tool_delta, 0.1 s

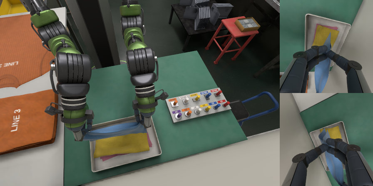R -188 488 109, -10 98 -17, 2 17 99, 0, tips 0 -4 141, 12 8 145, -12 7 145. L 8 521 154, -9 97 -22, 35 -17 -92, 0, tips 0 8 143, 12 -6 144, -12 -5 145. Base. Camera 707, 0 89 46, 100 0 0

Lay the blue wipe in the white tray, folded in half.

R482462512501500500500t500509496i500489495m500491496 L503540514499500500500t500491496i500505498m500508496 B500500500
